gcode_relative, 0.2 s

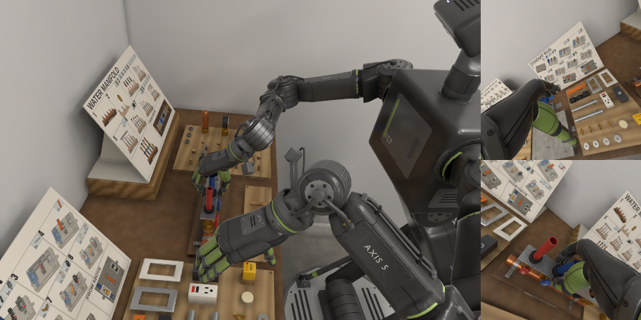R 554 -44 943, 2 -1 -100, 99 -13 2, 32, tips 15 22 124, 24 69 125, 7 71 126, -10 42 57, -22 41 52. L 519 300 1113, 0 0 -100, -100 0 0, 96, tips 15 12 123, 21 -106 124, 4 -106 125, -13 -107 122, -28 -104 102. Base. Camera 584 650 1635, -11 -76 -64, -99 8 8

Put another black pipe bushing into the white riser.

T1 G91 G1 X0.0 Y0.0 Z0.0 A0.0 B0.0 C0.0 S36.6
T1 M100 (thumb) 0.0 1.2 0.0
T1 M100 (ring) 0.1 -0.3 2.7
T1 M100 (little) 0.0 -0.1 1.1
